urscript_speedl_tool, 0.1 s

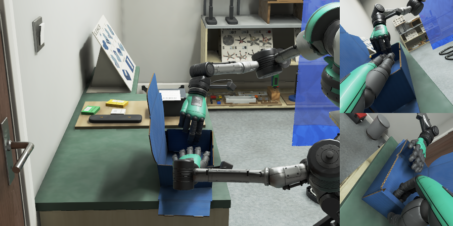R 67 637 1485, -21 98 -2, -6 -3 -100, 16, tips 15 31 124, 23 62 125, 6 62 125, -10 41 65, -21 40 58. L 75 675 1270, 20 86 46, 6 46 -89, 28, tips 51 -105 74, 27 -143 97, 4 -153 102, -18 -145 98, -40 -123 85. Base. Camera 682, 0 35 94, 100 1 0

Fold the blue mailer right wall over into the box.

speedl(in_tool([0.000, 0.000, 0.000, 0.00, 0.00, 0.00]), a=5) # right
rq_move(252) # right
set_thumb([0.000, 0.000, 0.000]) # right
set_index([0.000, 0.000, 0.000]) # right
set_middle([0.000, 0.000, 0.000]) # right
set_ring([0.000, 0.000, 0.000]) # right
set_little([0.000, 0.000, 0.000]) # right
speedl(in_tool([0.013, 0.004, 0.003, 0.02, 0.13, -0.06]), a=5) # left
rq_move(180) # left
set_thumb([0.000, 0.000, 0.000]) # left
set_index([0.000, 0.000, 0.000]) # left
set_middle([0.000, 0.000, 0.000]) # left
set_ring([0.000, 0.000, 0.000]) # left
set_little([0.000, 0.000, 0.000]) # left
set_base([0.000, 0.000, 0.00])
